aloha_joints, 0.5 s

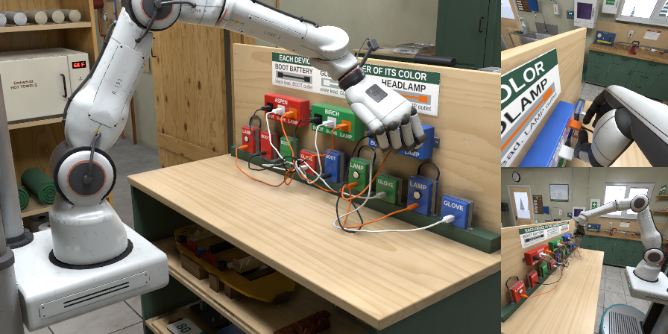R joints 13 21 90 -54 54 98, 736 -242 196, 45 6 -89, -4 -100 -9, 5, tips 25 47 155, 26 85 157, 9 62 106, -14 57 94, -31 56 84. Torso joints 517. Base. Camera -312 -1111 570, 55 78 -30, 81 -58 -2
[0.222, 0.366, 1.573, -0.948, 0.940, 1.709, 0.03, 0.025, 0.047, 0.155, 0.026, 0.085, 0.157, 0.009, 0.062, 0.106, -0.014, 0.057, 0.094, -0.031, 0.056, 0.084, 0.517, 0.000, 0.000, 0.000]

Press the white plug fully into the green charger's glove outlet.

[0.220, 0.319, 1.595, -0.942, 0.964, 1.683, 0.02, 0.025, 0.049, 0.155, 0.025, 0.084, 0.157, 0.009, 0.062, 0.106, -0.014, 0.057, 0.093, -0.030, 0.056, 0.084, 0.517, 0.000, 0.000, 0.000]
